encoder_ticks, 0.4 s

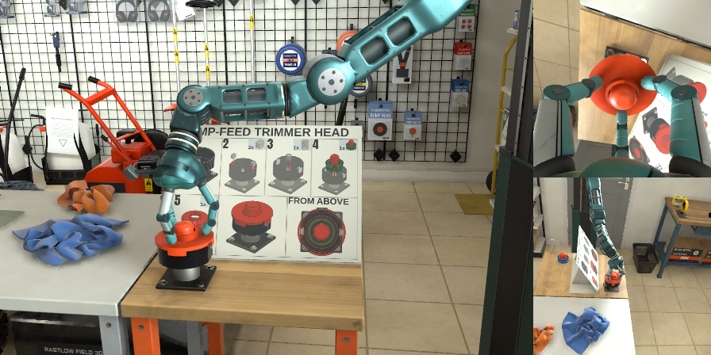R joints 1 48 40 38 -71 110, 649 59 960, 0 1 -100, -47 -89 -1, 66, tips 0 -42 153, 35 20 153, -36 21 152. Torso joints 804. Base. Camera 562 1108 1385, -7 -95 -30, -100 8 -2
2054,2589,2508,2475,1238,3301,66,0,-42,153,35,20,153,-36,21,152,804,0,0,2048

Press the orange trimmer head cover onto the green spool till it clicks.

2056,2571,2677,2457,1119,3390,66,0,-42,153,35,20,153,-36,20,152,804,0,0,2048
